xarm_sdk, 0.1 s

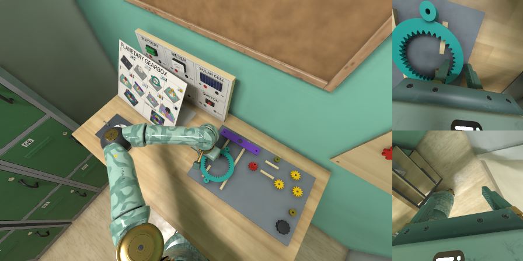R 505 -403 187, 0 0 -100, 0 -100 0, 110. L 397 441 33, 0 0 -100, -46 89 0, 38. Camera 275 229 776, 18 41 -89, 88 -46 -4
right.set_servo_cartesian([504.6, -403.4, 187.2, 179.9, 0.0, 0.0])
right.set_gripper_position(850)
left.set_servo_cartesian([396.7, 440.6, 32.6, 180.0, -0.2, -152.9])
left.set_gripper_position(294)

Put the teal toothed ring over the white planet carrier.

right.set_servo_cartesian([504.5, -403.5, 187.1, 179.9, 0.0, 0.0])
left.set_servo_cartesian([396.7, 439.7, 33.1, 180.0, -0.2, -152.9])
left.set_gripper_position(54)
